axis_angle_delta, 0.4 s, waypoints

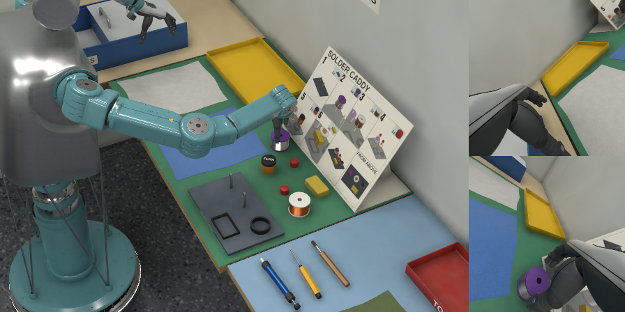R 649 -302 63, 0 0 -100, 65 76 0, 72, tips 15 4 124, 21 91 125, 4 90 125. L 479 224 150, 0 0 -100, -100 0 0, 96, tips 15 12 123, 21 -106 124, 4 -106 125. Base. Camera -249 -1717 1475, 34 66 -67, 88 -47 0

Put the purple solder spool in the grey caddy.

right position: -0.1 -0.2 -3.5; gripper: 7.2; thumb: 0.0 0.0 0.0; index: 0.0 0.0 0.0; middle: 0.0 0.0 0.0
left position: 0.0 0.0 0.0
